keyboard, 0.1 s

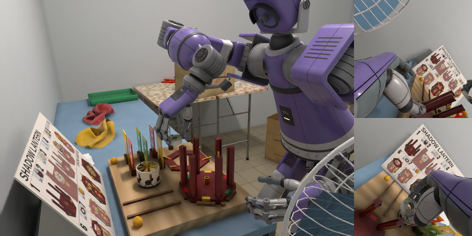R -21 278 658, -8 99 15, -89 -1 -46, 31, tips 15 23 124, 23 70 126, 6 69 125, -10 42 56. L 174 373 530, -83 7 55, 55 -11 83, 70, tips 15 -4 124, 21 -89 126, 4 -89 125, -12 -90 122. Base. Camera 486, -2 32 95, 100 5 0

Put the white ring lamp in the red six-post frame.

R> d2 s2 q1 x15 L> x1
